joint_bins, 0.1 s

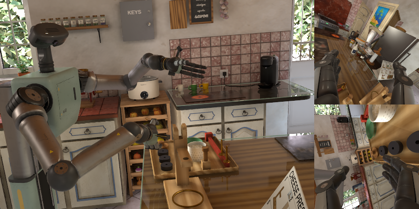R joints 45 39 -48 110 -50 6 -122, 513 53 166, 10 92 -37, -6 -36 -93, 82, tips 0 -53 145, 23 47 146, 0 47 146, -23 47 146. L joints 66 54 -41 115 -36 -24 -154, 695 150 455, 86 -51 -7, -44 -78 44, 126, tips 0 76 145, 23 -74 147, 0 -74 147, -23 -74 147. Torso joints 802. Base. Camera 774 -1299 675, -17 95 -26, 98 16 -7

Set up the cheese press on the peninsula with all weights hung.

134 117 123 118 125 121 134 145 128 130 128 128 127 128 128 127 128 128 127 128 128 128 128 128 128 128 128 255 128 128 128 128 128 128 128 128 128 128 128 128 128 128 128 128
